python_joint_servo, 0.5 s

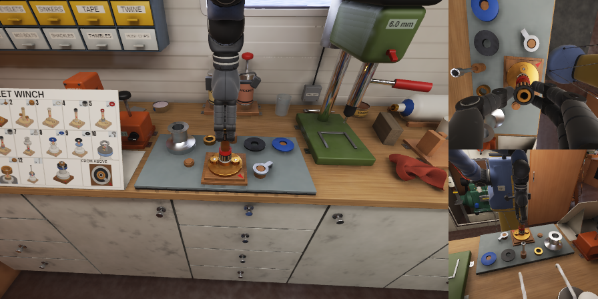R joints 132 13 -110 111 -66 35 1, 620 76 172, -2 0 -100, -99 -10 2, 31, tips 0 -28 176, 15 24 178, -15 26 178. Torso joints 549. Camera 139 10 498, 77 11 -63, 14 -99 0
arm.servo_j([2.299, 0.235, -1.921, 1.936, -1.155, 0.618, 0.026])
arm.gripper.move(0.031)
arm.move_thumb(0.000, -0.028, 0.176)
arm.move_index(0.015, 0.024, 0.178)
arm.move_middle(-0.015, 0.026, 0.178)
torso.move(0.549)

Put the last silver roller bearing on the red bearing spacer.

arm.servo_j([2.249, 0.229, -1.945, 1.963, -1.121, 0.548, 0.055])
arm.gripper.move(0.016)
arm.move_thumb(0.000, -0.015, 0.172)
arm.move_index(0.015, 0.016, 0.174)
arm.move_middle(-0.015, 0.015, 0.174)
